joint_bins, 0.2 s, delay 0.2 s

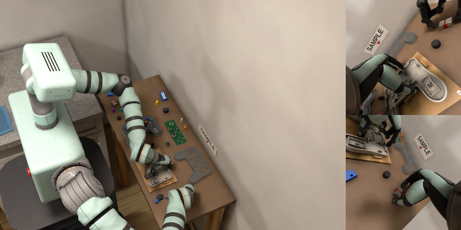R joints 27 65 -52 116 57 -50 37, 404 -220 20, 0 0 -100, 80 60 0, 22, tips 13 15 105, 13 63 105, 5 37 63. L joints 71 12 -92 97 67 -107 140, 374 -63 22, -5 6 -100, -100 0 5, 40, tips 14 -3 105, 13 -73 106, 5 -38 53. Torso joints 326. Base. Camera 4 -836 1452, 29 55 -78, 90 -43 3

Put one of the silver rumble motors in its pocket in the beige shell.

128 128 128 128 128 128 128 71 128 128 128 128 128 128 128 128 128 128 128 128 128 128 127 129 79 128 128 128 128 128 128 128 128 128 128 128 128 128
